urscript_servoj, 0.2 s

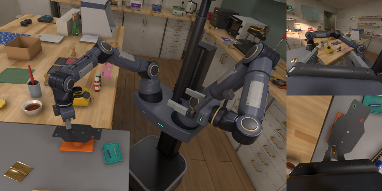R joints 3 61 42 48 -55 90 -139, 631 -123 90, 0 0 -100, 21 98 0, 15. L joints 61 4 34 101 58 104 64, 358 215 341, 7 -100 -7, -100 -6 -3, 110. Torso joints 497. Camera 848 453 702, -62 -52 -59, -71 69 14
servoj([0.0611, 1.0722, 0.7388, 0.8461, -0.9523, 1.5667, -2.4225]) # right
rq_move(220) # right
servoj([1.0595, 0.0739, 0.5866, 1.7661, 1.0097, 1.8068, 1.1110]) # left
rq_move(0) # left
set_torso([0.497])

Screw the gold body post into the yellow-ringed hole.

servoj([0.0635, 1.0733, 0.7467, 0.8472, -0.9589, 1.5707, -2.5239]) # right
rq_move(255) # right
